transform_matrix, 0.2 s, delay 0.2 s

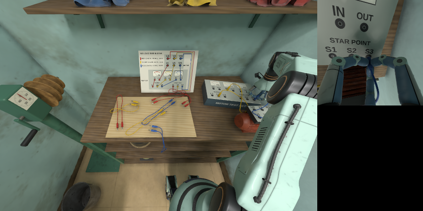R 498 -433 1002, -10 -18 -98, -49 -85 20, 7, tips 0 -12 133, 9 5 133, -10 6 133. Base. Camera 47 210 1521, 60 -1 -80, -1 -100 0
matrix: 0.864 -0.494 -0.097 0.498 -0.503 -0.845 -0.180 -0.433 0.007 0.204 -0.979 1.002; gripper: 0.007; thumb: 0.000 -0.012 0.133; index: 0.009 0.005 0.133; middle: -0.010 0.006 0.133
base: 0.000 0.000 0.000

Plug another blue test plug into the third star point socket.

matrix: 0.864 -0.494 -0.100 0.496 -0.504 -0.844 -0.182 -0.435 0.005 0.207 -0.978 0.991; gripper: 0.000; thumb: 0.000 0.004 0.122; index: -0.009 -0.005 0.116; middle: 0.009 -0.005 0.116
